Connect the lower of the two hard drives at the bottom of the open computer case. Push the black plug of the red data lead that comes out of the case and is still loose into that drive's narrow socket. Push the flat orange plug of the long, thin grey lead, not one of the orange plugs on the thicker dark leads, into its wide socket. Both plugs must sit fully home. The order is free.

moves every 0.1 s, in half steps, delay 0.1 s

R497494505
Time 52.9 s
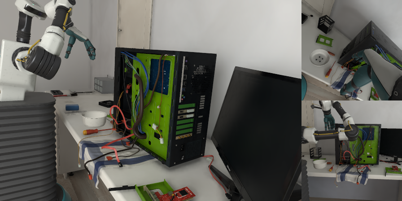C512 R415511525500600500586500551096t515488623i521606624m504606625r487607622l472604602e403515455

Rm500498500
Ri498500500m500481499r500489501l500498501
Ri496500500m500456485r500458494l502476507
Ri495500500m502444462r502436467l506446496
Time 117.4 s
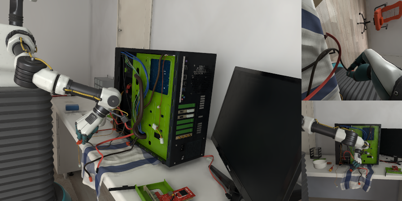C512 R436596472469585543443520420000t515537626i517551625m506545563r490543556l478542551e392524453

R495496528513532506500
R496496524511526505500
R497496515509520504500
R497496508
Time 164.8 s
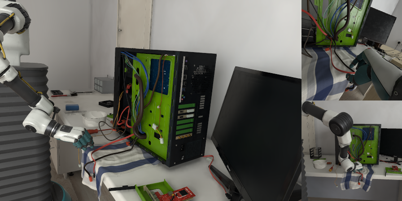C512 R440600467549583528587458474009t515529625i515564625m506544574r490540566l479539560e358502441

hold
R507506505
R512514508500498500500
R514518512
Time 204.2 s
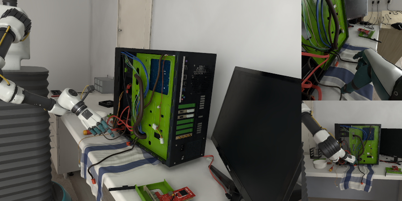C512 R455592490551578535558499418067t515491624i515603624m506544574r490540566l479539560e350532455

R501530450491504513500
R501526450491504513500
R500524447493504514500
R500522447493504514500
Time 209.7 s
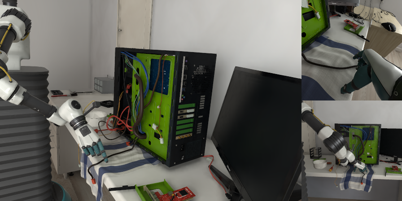C512 R454606464536591522552500414067t515491624i515603624m506544574r490540566l479539560e356526451

R499508502
R499508502
R501508503
R501506503
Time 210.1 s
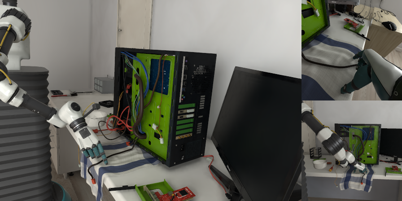C512 R454608464536591522552500415067t515491624i515603624m506544574r490540566l479539560e355529453

hold
R499496502
hold
hold
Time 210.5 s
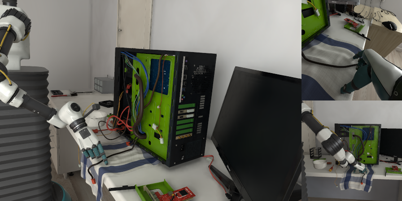C512 R454608464536591522552500415068t515491624i515603624m506544574r490540566l479539560e355529453

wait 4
R502498501
hold
R504498508
R507498515
R510498521t500501500
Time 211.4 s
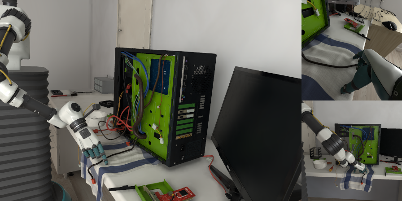C512 R455608464536591522552500414068t515491624i515603624m506544574r490540566l479539560e355529454

R513496526
R516494533t501502500
R518492537t500502500
R520492538t500501500
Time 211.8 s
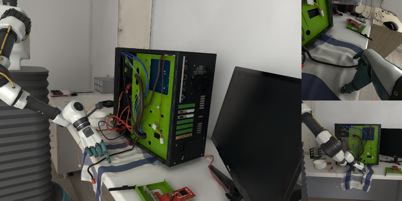C512 R457608469536591522552500414066t515492624i515603624m506544574r490540566l479539560e356533457

R520494538t500498500
R520496538
R520500538
R519500535
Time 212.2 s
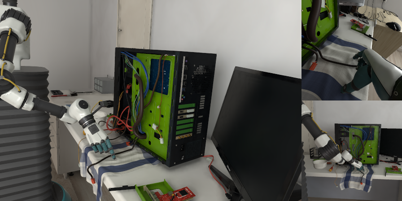C512 R461607476536591522552500415067t515491624i515603624m506544574r490540566l479539560e357539463

R517500531
R513500526
R511500520
R506498512
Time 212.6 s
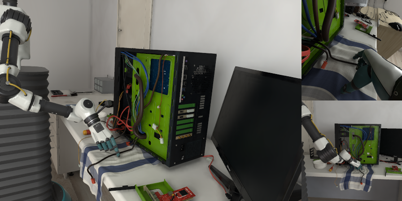C512 R464608482536591522552500414068t515491624i515603624m506544574r490540566l479539560e359544470

hold
hold
hold
hold
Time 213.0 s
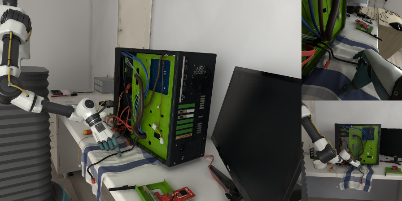C512 R465608483536591522552500414068t515491624i515603624m506544574r490540566l479539560e360545472

hold
hold
hold
R499498502
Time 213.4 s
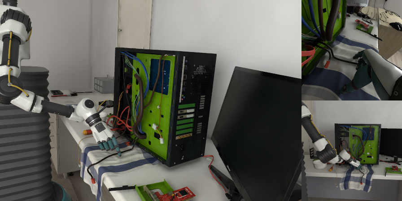C512 R465608483536591522552500414068t515491624i515603624m506544574r490540566l479539560e360545472

hold
hold
hold
hold
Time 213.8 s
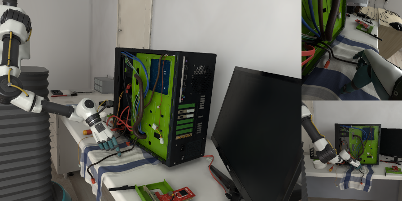C512 R465608483536591522552500414068t515491624i515603624m506544574r490540566l479539560e359545472

hold
hold
hold
hold
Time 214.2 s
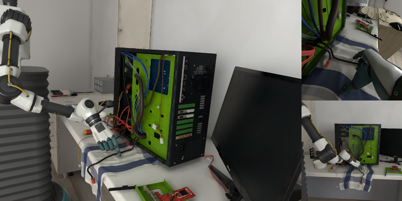C512 R465608483536591522552500414068t515491624i515603624m506544574r490540566l479539560e359545472

hold
hold
Rt499499500
hold
Rt499500499
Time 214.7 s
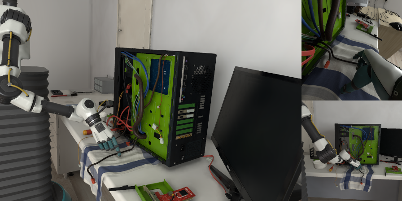C512 R465608483536591522552500414068t515491624i515603624m506544574r490540566l479539560e359545472

hold
hold
Rt501500500
hold
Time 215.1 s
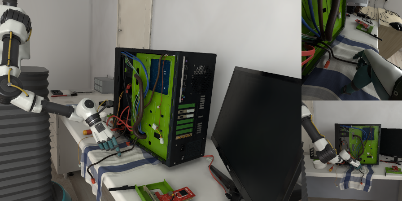C512 R465608483536591522552500414068t514491623i515603624m506544574r490540566l479539560e359545472

hold
Rt500500501
hold
hold
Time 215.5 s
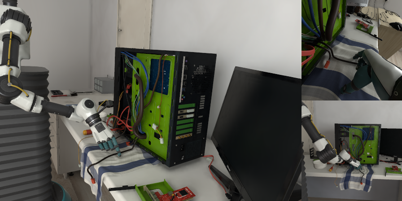C512 R465608483536591522552500414068t515490624i515603624m506544574r490540566l479539560e359545472

hold
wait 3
R497492501
R494486498
R486480495501502498500
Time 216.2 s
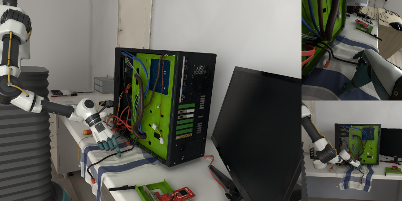C512 R465608483536591522552500414068t515491624i515603624m506544574r490540566l479539560e359545471

R481476492t500507500i500492501
R474478485t500513500i500484501
R466484479t500513500i500485501
R461490475t499511500i500489500
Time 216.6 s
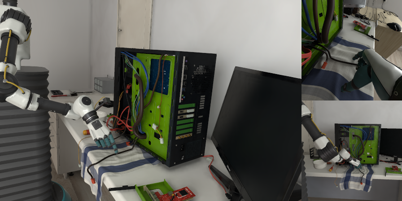C512 R462604481537590522551500414057t515497625i515595625m506544574r490540566l479539560e357541465

R461494473
R461496473t500505500
R462500474t501508500i501493500m500500498r500501498l500500498
R468506480t500501500i500497500m500499500r500501500l501500500
